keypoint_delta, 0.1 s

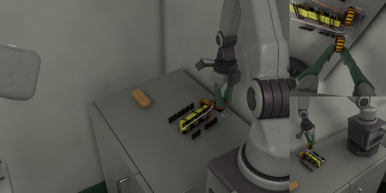R 216 626 771, 6 100 -4, 74 -2 67, 18. Camera 721, -4 61 79, 100 6 0

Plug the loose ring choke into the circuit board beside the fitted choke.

R511524507514500507489500483
